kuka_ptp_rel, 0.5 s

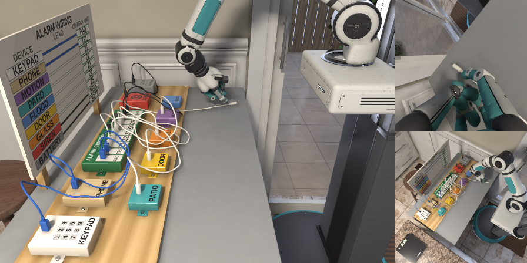R joints 16 46 106 -29 61 15, 411 -208 882, -55 -28 -79, 84 -23 -50, 23, tips 0 32 88, 14 -4 146, -6 -10 125, -9 11 147, 18 4 103. Torso joints 734. Base. Camera 459 944 1377, 4 -87 -49, -100 -4 -1

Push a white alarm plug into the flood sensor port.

PTP_REL {A1 1.97, A2 2.10, A3 0.44, A4 -0.46, A5 -2.31, A6 0.84}
GRIP(26.5)
